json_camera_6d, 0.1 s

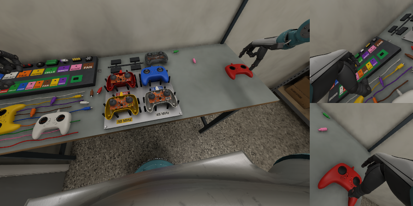R 465 -213 525, 0 51 86, -11 -86 50, 56, tips 15 -1 125, 15 95 125, 6 43 74. L -458 -83 347, 0 51 86, 19 85 -50, 28, tips 16 -17 107, 16 -77 108, 6 -43 74. Base. Camera 400, 0 -51 -86
{"right": {"position": [0.465, -0.213, 0.525], "rotation": [-0.994, 0.096, -0.053, -0.109, -0.858, 0.503], "gripper": 0.056, "thumb": [0.015, -0.001, 0.125], "index": [0.015, 0.095, 0.125], "middle": [0.006, 0.043, 0.074]}, "left": {"position": [-0.458, -0.083, 0.347], "rotation": [0.981, -0.166, 0.101, 0.194, 0.846, -0.496], "gripper": 0.028, "thumb": [0.016, -0.017, 0.107], "index": [0.016, -0.077, 0.108], "middle": [0.006, -0.043, 0.074]}, "base": [0.000, 0.000, 0.000]}

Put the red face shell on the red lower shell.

{"right": {"position": [0.463, -0.206, 0.538], "rotation": [-0.995, 0.089, -0.048, -0.101, -0.858, 0.503], "gripper": 0.056, "thumb": [0.015, -0.001, 0.124], "index": [0.015, 0.095, 0.125], "middle": [0.006, 0.043, 0.074]}, "left": {"position": [-0.458, -0.082, 0.347], "rotation": [0.981, -0.166, 0.101, 0.194, 0.846, -0.496], "gripper": 0.028, "thumb": [0.016, -0.017, 0.106], "index": [0.016, -0.077, 0.108], "middle": [0.006, -0.043, 0.074]}, "base": [0.000, 0.000, 0.000]}
